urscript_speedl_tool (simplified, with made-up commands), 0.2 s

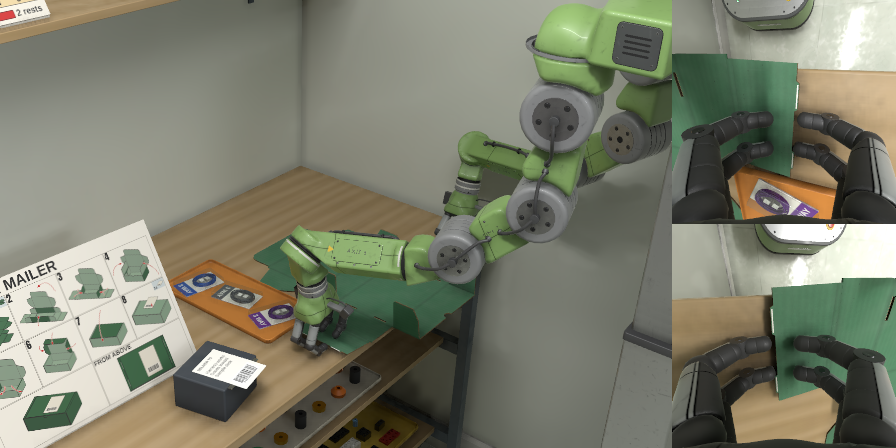R 316 1086 1910, -15 97 -20, -60 -25 -76, 21, tips 19 -19 130, 18 18 130, -18 17 130, -18 -18 130. L 3 1086 1516, 16 97 19, -60 25 -76, 23, tips 18 20 131, 18 -19 130, -18 -19 130, -18 18 130. Base. Camera 1091, 1 47 88, 100 -3 0

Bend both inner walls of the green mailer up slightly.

right: speedl(in_tool([-0.001, 0.029, 0.014, 0.00, 0.00, 0.00]), a=5)
right: rq_move(207)
right: set_thumb([0.000, 0.000, 0.000])
right: set_index([0.000, 0.000, 0.000])
right: set_middle([0.000, 0.000, 0.000])
right: set_ring([0.000, 0.000, 0.000])
left: speedl(in_tool([0.002, -0.029, 0.010, 0.00, 0.00, 0.00]), a=5)
left: rq_move(209)
left: set_thumb([0.000, 0.000, 0.000])
left: set_index([0.000, 0.000, 0.000])
left: set_middle([0.000, 0.000, 0.000])
left: set_ring([0.000, 0.000, 0.000])
set_base([0.000, 0.000, 0.00])
